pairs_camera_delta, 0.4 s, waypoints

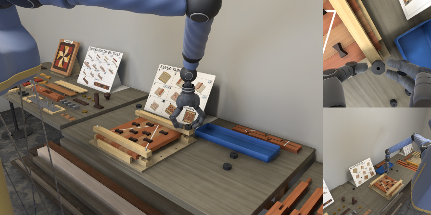R 124 94 1460, 2 93 37, 98 -10 19, 44, tips 0 -34 158, 15 33 160, -15 33 160. Base. Camera 724, -2 -93 -37

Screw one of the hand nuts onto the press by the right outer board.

position x=+1 y=+0 z=-2 rotation rx=-0.9 ry=-36.8 rz=-14.6 grip=-2 thumb thumb_x=+0 thumb_y=+0 thumb_z=+0 index index_x=+0 index_y=-1 index_z=+0 middle middle_x=+0 middle_y=+0 middle_z=+0 | base forward=+0 left=+0 turn_left=+0.0
